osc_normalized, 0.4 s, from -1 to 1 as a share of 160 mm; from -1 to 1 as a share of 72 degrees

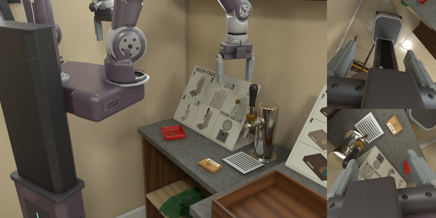R 357 -411 362, 0 0 -100, -68 74 -1, 94. L 320 121 461, 0 0 -100, 0 -100 0, 94. Base. Camera -603 -763 674, 76 51 -39, 55 -83 -2

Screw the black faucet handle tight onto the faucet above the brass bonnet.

[-0.183, 0.135, 0.001, 0.000, 0.000, 0.000, -1.00, -0.003, 0.002, 0.001, 0.000, 0.000, 0.000, -1.00, 0.000, 0.000, 0.000]
